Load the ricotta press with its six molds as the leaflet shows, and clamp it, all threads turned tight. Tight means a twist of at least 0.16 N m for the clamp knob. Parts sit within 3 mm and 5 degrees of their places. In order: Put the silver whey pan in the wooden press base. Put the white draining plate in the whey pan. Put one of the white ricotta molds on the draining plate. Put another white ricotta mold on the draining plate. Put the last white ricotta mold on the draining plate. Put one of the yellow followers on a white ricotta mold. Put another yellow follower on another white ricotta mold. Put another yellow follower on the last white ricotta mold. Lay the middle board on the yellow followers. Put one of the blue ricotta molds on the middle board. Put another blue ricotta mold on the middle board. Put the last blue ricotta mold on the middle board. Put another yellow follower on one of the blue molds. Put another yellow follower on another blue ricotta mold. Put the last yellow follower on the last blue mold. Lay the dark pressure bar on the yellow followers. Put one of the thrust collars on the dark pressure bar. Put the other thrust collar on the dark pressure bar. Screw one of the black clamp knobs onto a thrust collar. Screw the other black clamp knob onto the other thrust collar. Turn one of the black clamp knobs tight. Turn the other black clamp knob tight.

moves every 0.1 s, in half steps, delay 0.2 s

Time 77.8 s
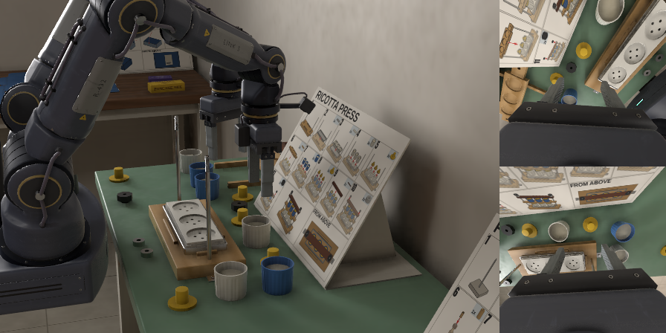C519 R503625586500600499529500404071e453531534 L486625639500600500427500432071e423532669

R492554556e541528539 L484512605500474500500
R493544537 L478514607500482500500
R496524517 L473516602
R497508505 L466518602502498500500
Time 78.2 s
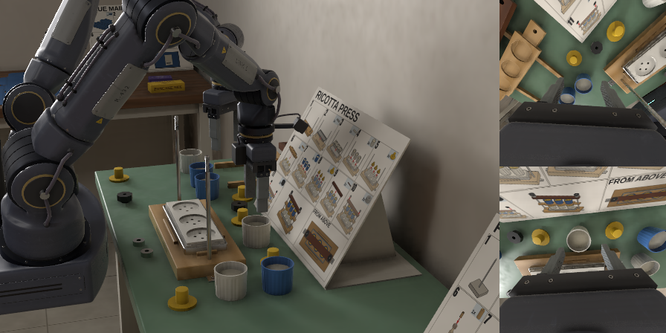C519 R501639600500600499529500404071e464537545 L484627663500600500444500417071e416532676

L462520601
L457522598
L452522593
L445522593
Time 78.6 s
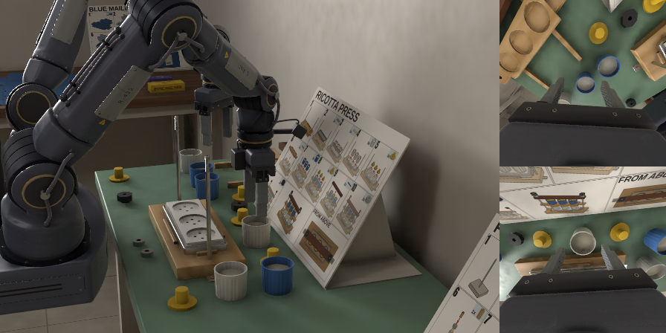C519 R501641602500600500529500404071e466538547 L477631686500600500445500416071e410532683

L442524587
L445524576
L449524561
L463520541
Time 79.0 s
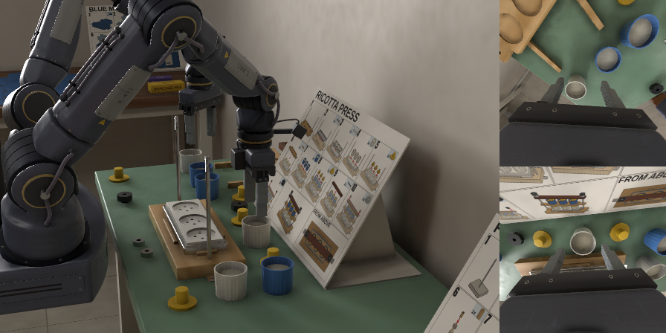C519 R501641602500600500529500404071e466538547 L465637705500600500445500416071e404533688

L480514520
L491506506
hold
hold
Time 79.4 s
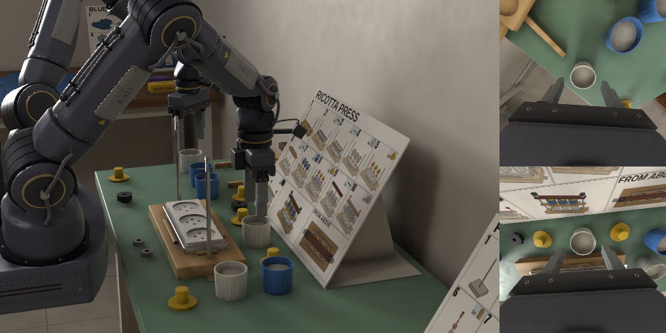C519 R501641602500600500529500404071e466538547 L459641713500600500445500416071e401534691

hold
hold
L501496496
hold
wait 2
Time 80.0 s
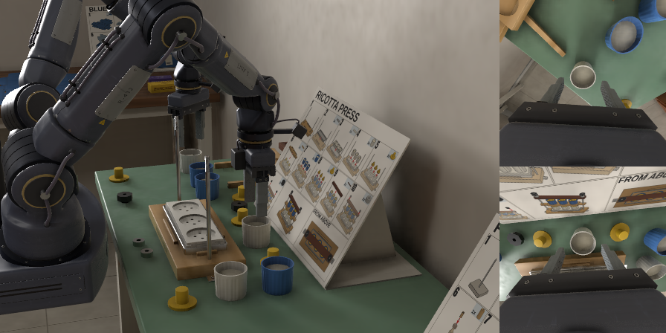C519 R501641602500600500529500404071e466538547 L459641713500600500445500416071e401534691

R500512498
R501524498
R501536498
R500542498
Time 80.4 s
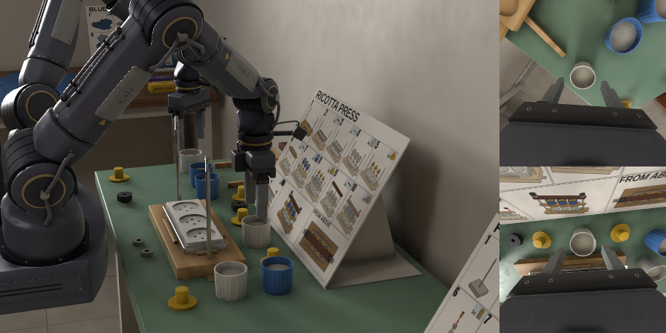C519 R501643602500600500529500404071e466539547 L459641713500600500445500416071e401533691

R498538499500500498500
R498526499
R498512500
R500502498
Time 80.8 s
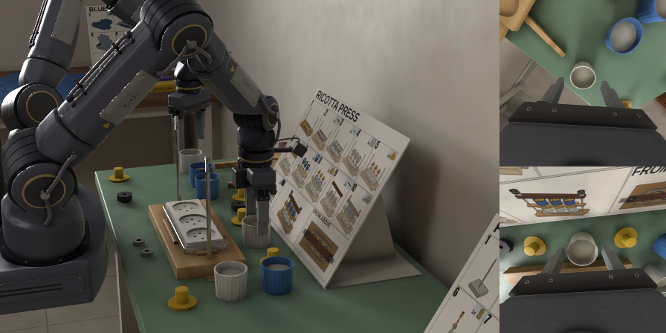C519 R501651602500600499529499404071e470542550 L459641713500600500445500416071e401533691

hold
R500498498500500500480
hold
hold
R498500499
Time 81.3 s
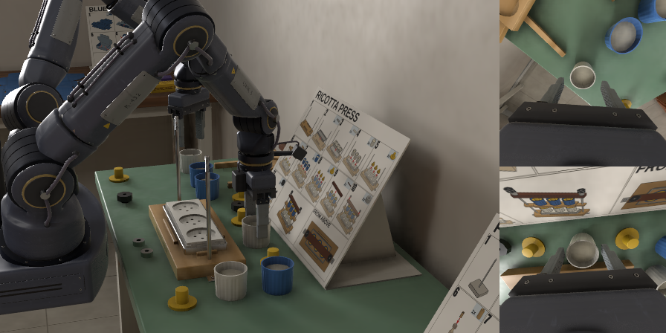C519 R501652602500600499529499404071e470543550 L459641713500600500445500416071e401533691

hold
hold
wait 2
R500482500
R499464502
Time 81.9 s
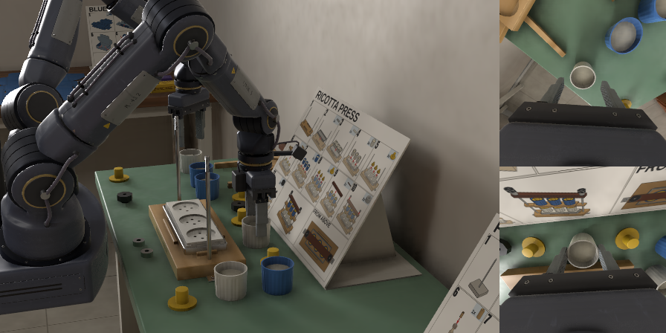C519 R501652602500600499529499404057e470543550 L459641713500600500445500416071e401533691

R496446509
R489438515
R472444520
R452458521
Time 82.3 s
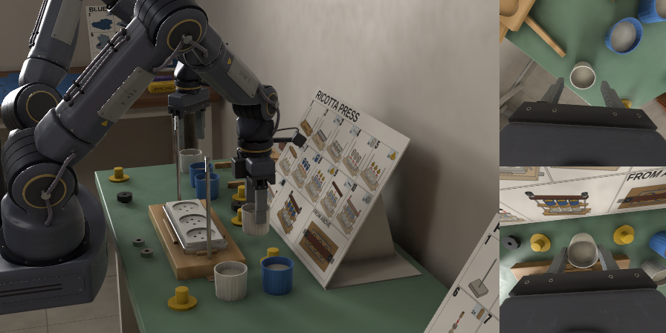C519 R501644603501600499529499404057e468540549 L459641713500600500445500416071e401533691

R427472515
R406480506
R401494492e464476487
R405502485500500500500e469480485
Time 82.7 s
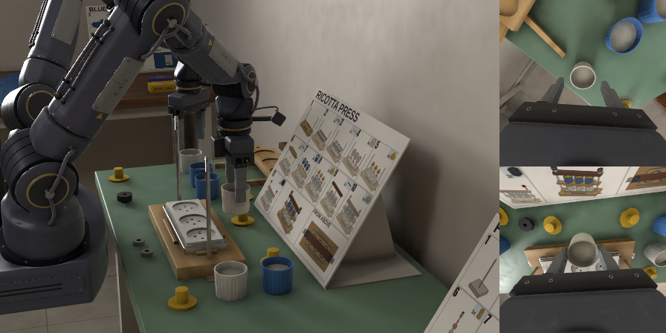C519 R488636607501600499529499404057e461534549 L459641713500600500445500416071e401533691

R432506484
R453506487
R475504492
hold
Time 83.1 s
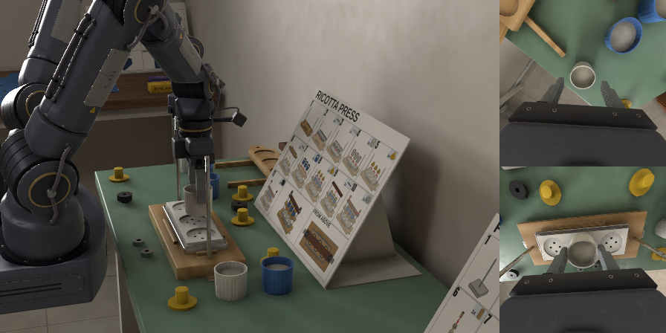C519 R471636604501600499529499404057e453529546 L459641713500600500445500416071e401533691

hold
hold
R500508500 L498510499
R500518500 L498524499
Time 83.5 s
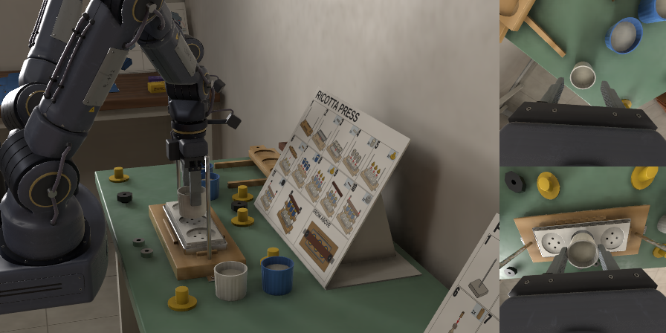C519 R469637604501600499529499404057e452529546 L459641713500600500445500416071e401533691

R500520500 L498538499
R500516498 L497544497
R498510499 L497538497
L500526498
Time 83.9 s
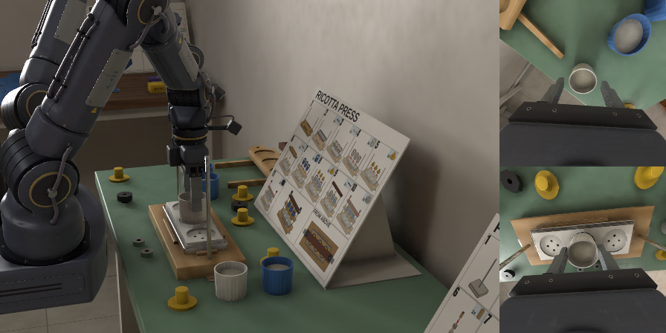C519 R470640604501600499529499404057e454530547 L459647713500600500445500416071e403535692

L500514498
R499500496
hold
L498498500500500500480
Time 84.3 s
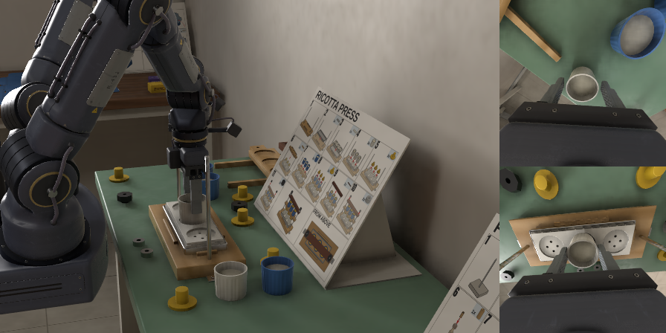C519 R469641604501600499529499404057e455530548 L459652712500600500445500416071e407538694

hold
L500498498
hold
hold
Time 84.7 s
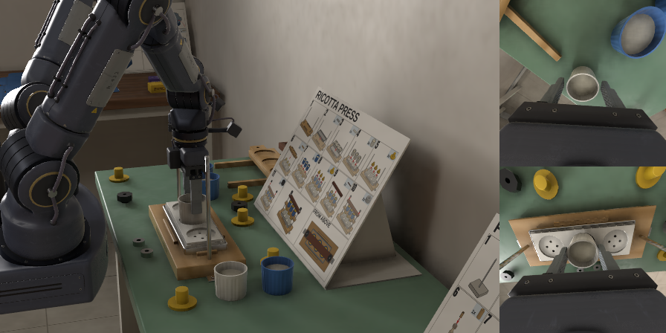C519 R469641604501600499529499404057e455530548 L459652713500600500445500416069e407538694

hold
hold
L500498498500500500494
hold
hold
R498500499500500500517 L498498499
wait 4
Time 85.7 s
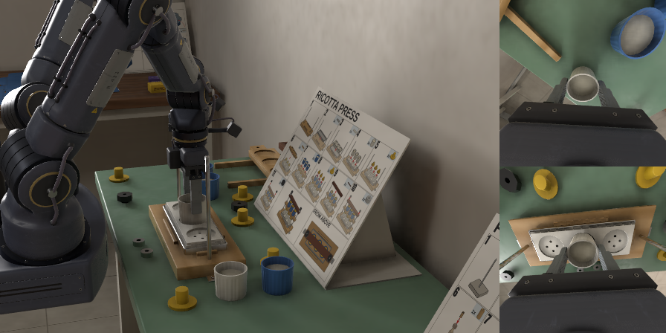C519 R469641604501600499529499404057e455530548 L459652712500600500445500416057e407538694

hold
hold
hold
R500490498 L500488498
R500476500 L500470498
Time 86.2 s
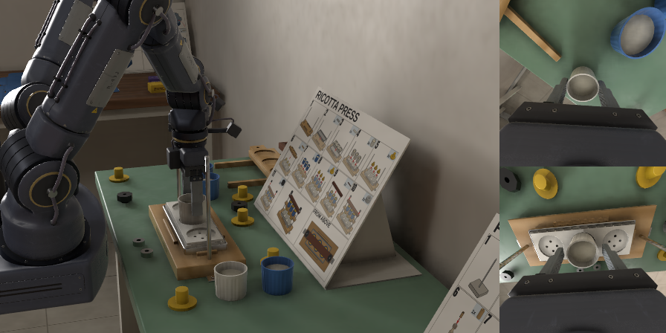C519 R469641604501600499529499404074e455530548 L459652712500600500445500416057e407538694

R502468501 L504446493
R509470502 L514424484
R528472503500498500500 L527414470
R549468506500494500500 L540416455
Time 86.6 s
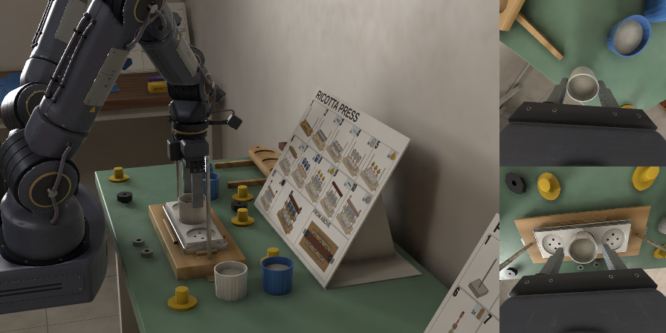C519 R470636605501600499529499404074e453529546 L460644712500600500445500416057e404535692

R566466501500490500500 L550428438
R576462491500484500500 L557438423
R577460470500480500497 L554452412
R571460447500478500500 L547464403
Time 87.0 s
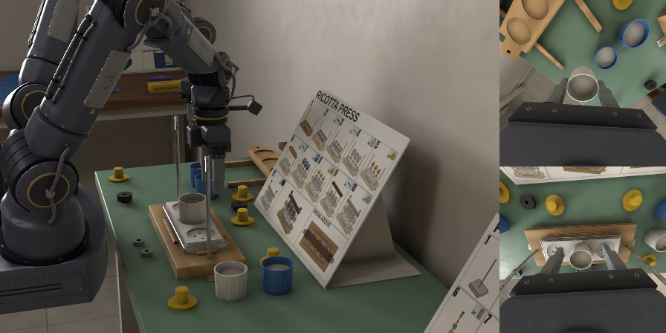C519 R482630605500600499534499406074e454530545 L469628701500600500445500416057e402531687

R560464427500478498500 L540472397
R546466414500478498500 L532478391
R531470405500480500500 L522486391
R519474398500480500500 L510490388
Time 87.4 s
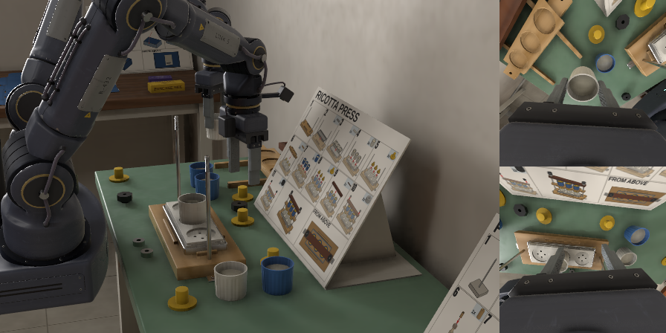C519 R496622593501600499549499413071e453530538 L479620680500600500445500416057e407530681

R506482395500486500500 L496496387
R493490394500492500500 L485500386
R483504401 L474506391
R473518412 L464512392
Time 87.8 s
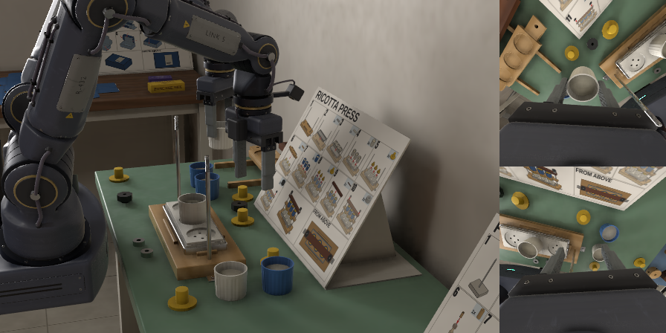C519 R500617571500600500559500420071e444528527 L481619656500600501445500416057e411529675

R469536427 L455520398
R468552446 L449528408
R472566462 L448540420
R475576475 L453550438
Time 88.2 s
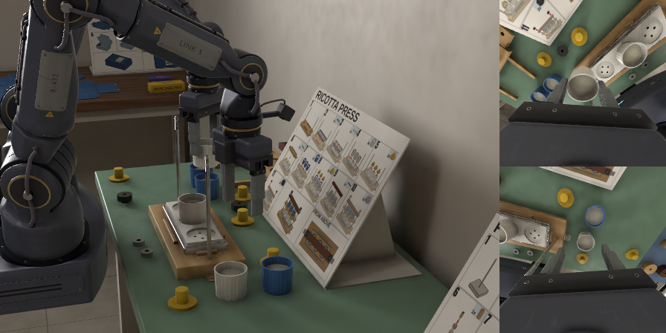C519 R494623553500600500560500420071e434526522 L473623633500600501445501416057e413527668

R484570487 L465552461e525508485
R493552496 L480546480
R496530499 L490532494
R496512501
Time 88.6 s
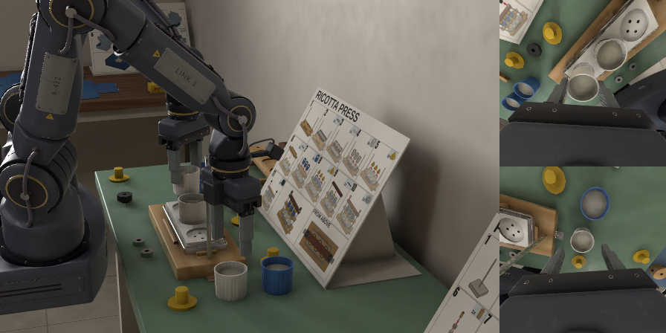C519 R490638548500600500560500420071e437527521 L464634621500600500445500416057e417527663

L498500500
hold
hold
hold
hold
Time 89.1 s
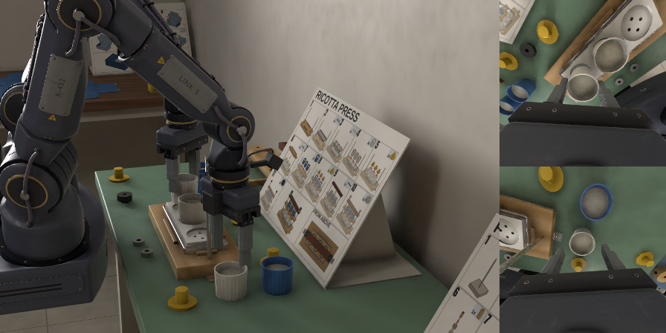C519 R490641548500600500560500420071e440528521 L464637621500600500445500416057e419528662

L497498503
hold
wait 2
R498510500 L499510502
R496524501 L499520504500500498500
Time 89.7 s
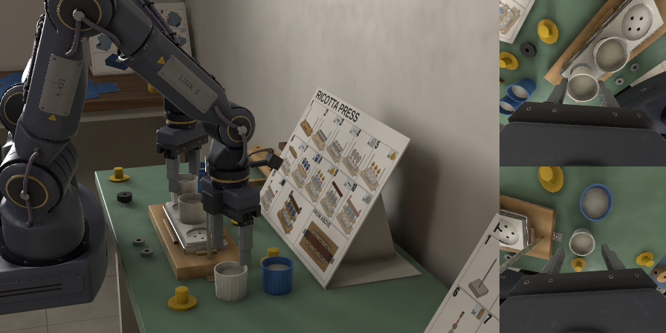C519 R490641548500600500560500420071e440528521 L464637621500600500445500416057e419528662

R498536500e531516494 L499524502
R498542500e536520495 L498518500
R498538500 L500508500
R497526503 L498502500
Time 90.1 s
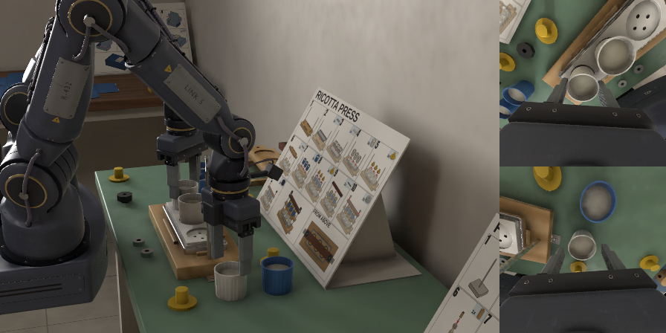C519 R490647548500600500560500420071e444530521 L464641621500600500445500416057e421529662

R497512503
hold
hold
R500498500500500500480
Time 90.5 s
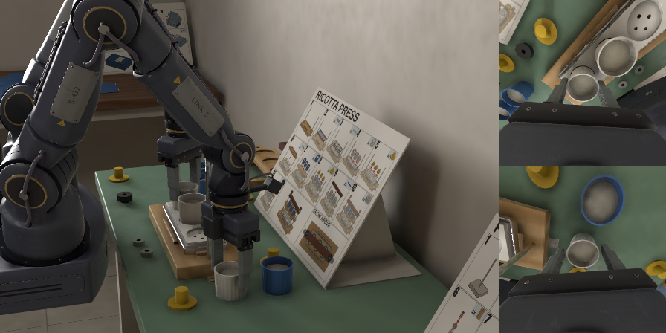C519 R490652549500600500560500420071e449532521 L464641621501600500445500416057e422530661

hold
hold
hold
hold
hold
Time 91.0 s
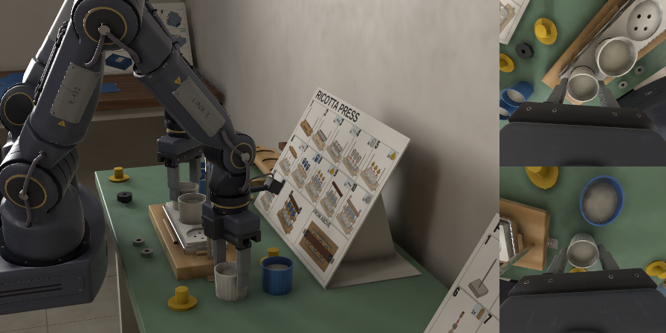C519 R490652549500600500560500420057e449533521 L464641621501600500445500416057e422530661

R498498500500500500494
hold
hold
L498498500
hold
hold
hold
L498500500500500500517
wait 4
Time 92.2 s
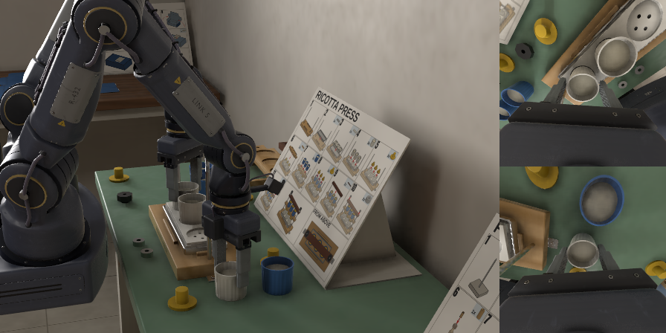C519 R490652549500600500560500420057e449533521 L464641621500600500445500416071e422530661

hold
R498492500 L498492500
R498476500 L498476500
R502454501500496498500 L500464502
R508430506500486500500 L510460506
R517414516500476500500 L524456512
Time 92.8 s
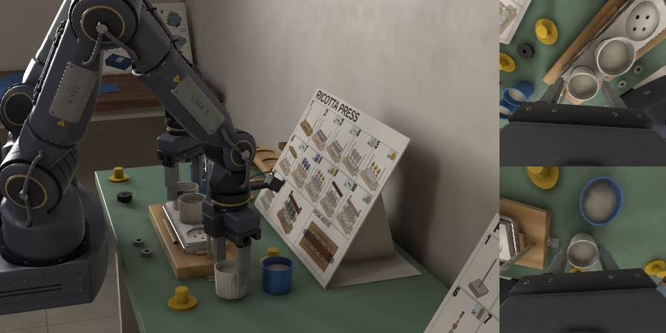C519 R490650549500600500560500420057e447532521 L464639621501600500445500416074e420529662

R530412529500470500500 L541444524
R539416546500466500500 L551438538
R541430562500464500500 L549446555
R534444574500464500500 L539460571
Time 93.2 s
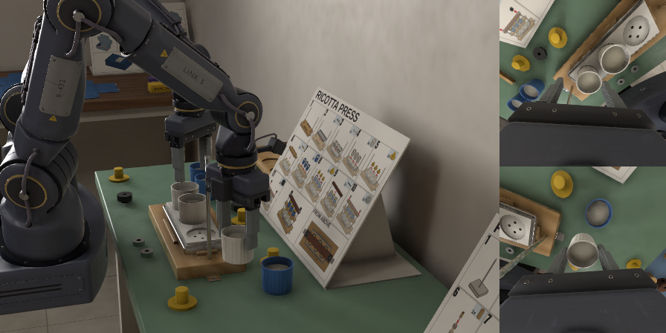C519 R494633552500600500572500431057e439528521 L470629624501600500445500416074e417528664

R519460582500466500500 L524476585
R503470584500470500500 L508492597
R482482581500480500500 L490510604
R459494575500490500500 L477524597
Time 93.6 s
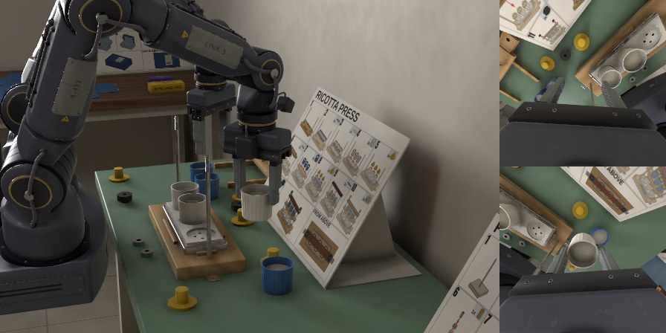C519 R502621567500600500588500452057e445529524 L479620638500600500445500416074e414528670

R438506564 L470536578
R426518548 L470542553
R415530530 L479542530
R419540515 L488534511
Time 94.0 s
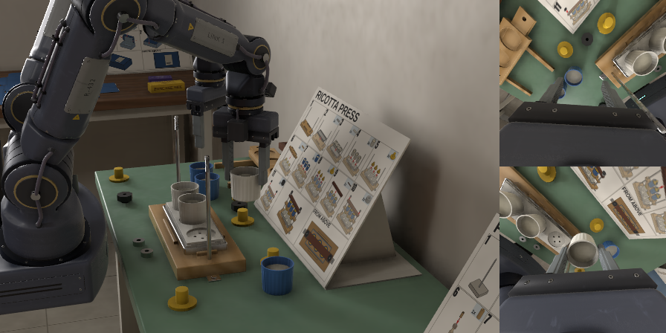C519 R494620583500600500592500461057e447529529 L475625658501600500445500416074e408528676

R433552503 L495518503
R452558498
R474548496
R489534497
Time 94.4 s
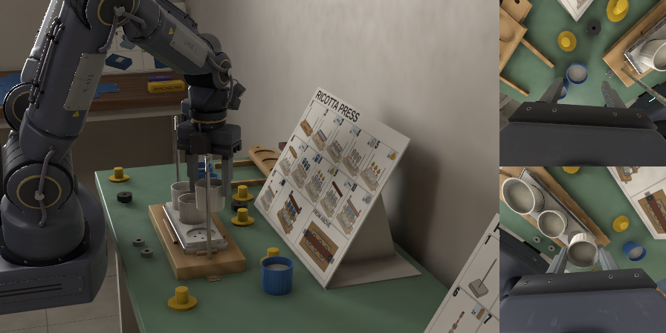C519 R478629587500600500592500461057e445527530 L472632663500600500445500416074e409529678

R496516499
hold
R498498499
hold
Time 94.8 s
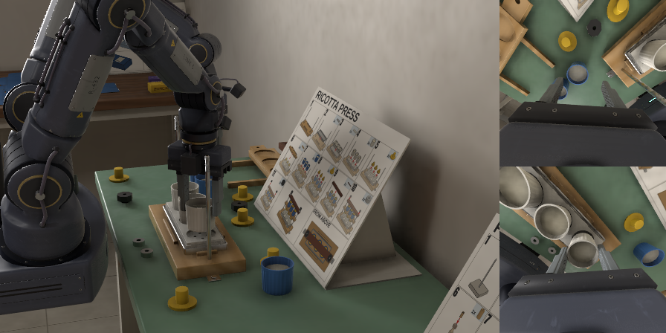C519 R475637587500600500592500461057e448529532 L472632663500600500445500416074e409529678

R498502499
R498512500
R498518500501500498500
R500518498
R500514498 L498500499
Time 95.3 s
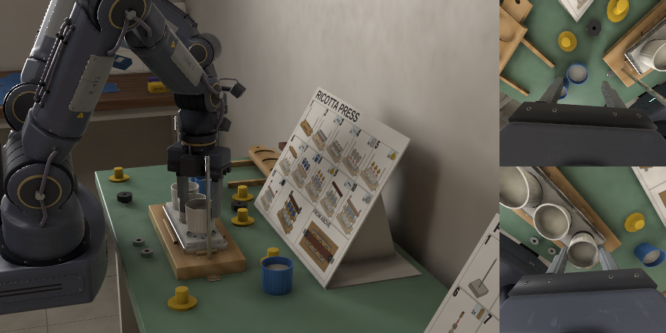C519 R474638587500600500592500460057e449529532 L472632663501600500445500416074e409529678

hold
R498500500
R498500500500500500500
hold
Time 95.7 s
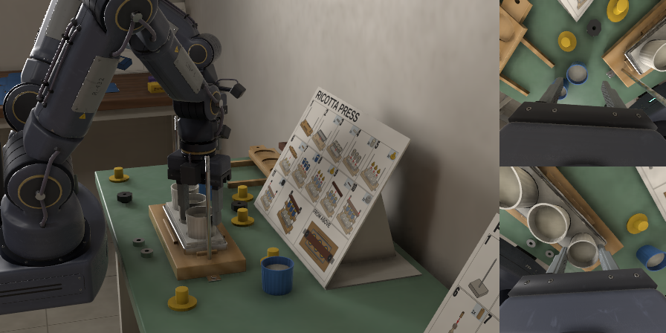C519 R475641587501600500592500461057e451530533 L472632662501600500445500416074e409529678

R498500500500500500517
hold
hold
hold
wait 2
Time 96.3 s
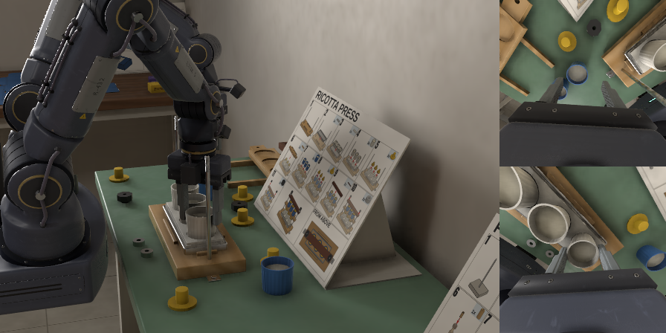C519 R475641587500600500592500461067e451530534 L472632662501600500445500416074e409529678

R498492499 L502500493
R498478499 L510504481
R504464499 L521508462500500500461
R513458501 L535512437
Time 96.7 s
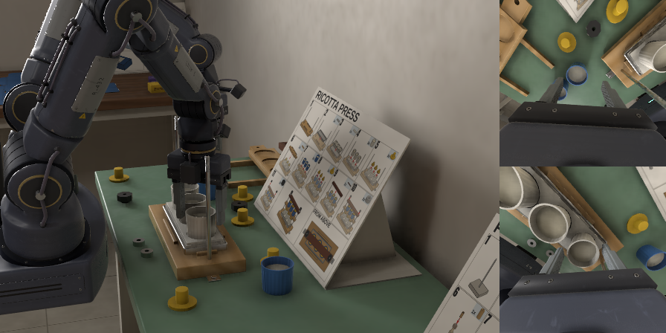C519 R474640587500600500592500461074e451530533 L473632662501600500445500416074e409529678

R528456503 L548514422
R547446505 L554516412
R564440498e503504489 L555518407
R572444483e507508488 L552522412
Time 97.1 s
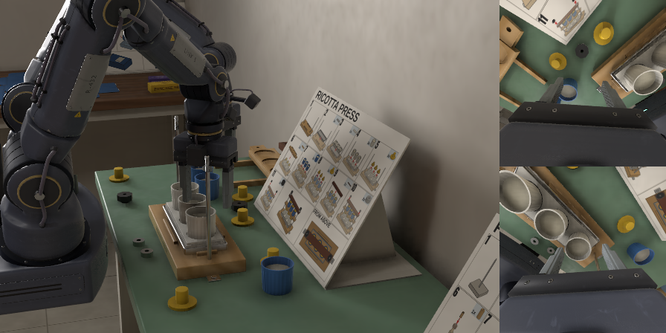C519 R479631587500600500592500460074e447528531 L482635648500600500445500416070e419532673

R570458466e507506488 L543522427
R567474446e504506484 L528524449
R560492427 L514520474
R547510411 L504510491
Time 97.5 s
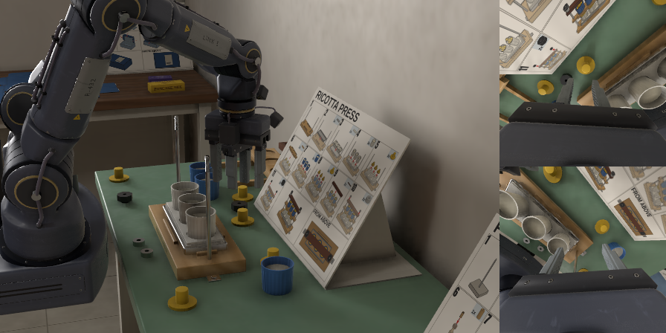C519 R494620582500600501592500461074e447529529 L492640630500600500445500416035e434538664

R534524409
R517536421 L498498500500500500500
R505542441
R500542467
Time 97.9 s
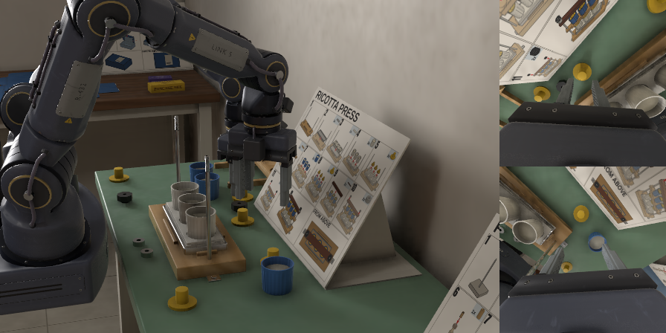C519 R504624564500600501592500461074e446530524 L493642628500600500445500416035e437540661

R496534485
R497516495
hold
hold
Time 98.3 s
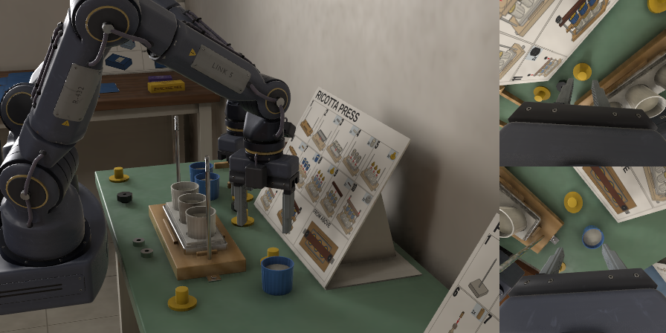C519 R504632557500600501592500461074e448532522 L494643628500600500445500416035e437541661

hold
hold
R497498503
R497498505
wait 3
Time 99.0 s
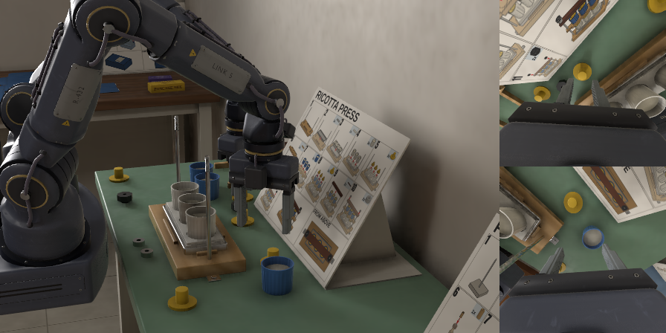C519 R504632557500600500592500460074e448532522 L494642628500600500445500416035e437541661

L499512502
L499528502
R498498500 L499544502
L498550500
L496544501
